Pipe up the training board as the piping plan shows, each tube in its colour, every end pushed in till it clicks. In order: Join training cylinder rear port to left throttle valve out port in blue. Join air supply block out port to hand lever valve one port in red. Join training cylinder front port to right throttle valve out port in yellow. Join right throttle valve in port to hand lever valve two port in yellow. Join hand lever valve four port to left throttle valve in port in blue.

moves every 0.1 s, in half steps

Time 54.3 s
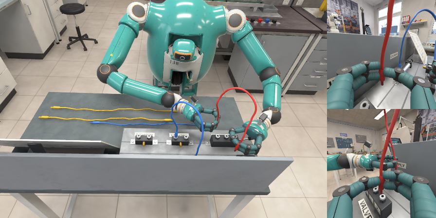C545 R566640373582497442442497418003t500489628i512510630m488510630e446631433 L577637344426498432432504574003t500511628i512492632m488491631e644639455

R569506476 L545506488
R548504483 L531502490
R529500490 L517502493
R512500496 L508500497
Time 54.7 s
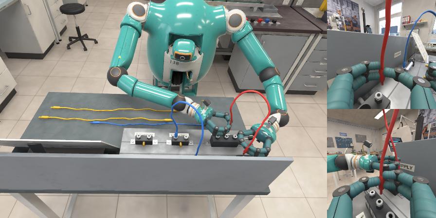C545 R576641369582497442442497418003t500489628i512510630m488510630e458632430 L583638342426498432432504574003t500511628i512492632m488491631e643640455

hold
hold
hold
L500500500
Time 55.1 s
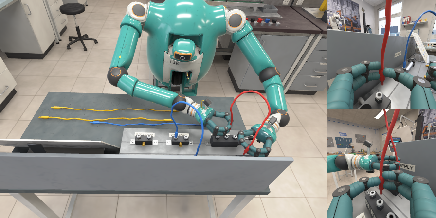C545 R576641369582497442442497418003t500489628i512510630m488510630e459631429 L583638342426498432432504574003t500511628i512492632m488491631e643640455

hold
hold
hold
hold
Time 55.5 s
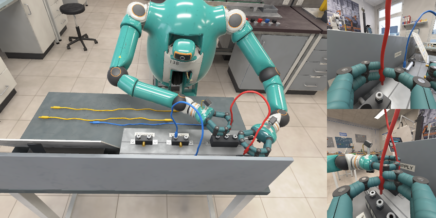C545 R576641369582497442442497418003t500489628i512510630m488510630e459631429 L583638342426498432432504574003t500511628i512492632m488491631e643640455

hold
hold
hold
hold
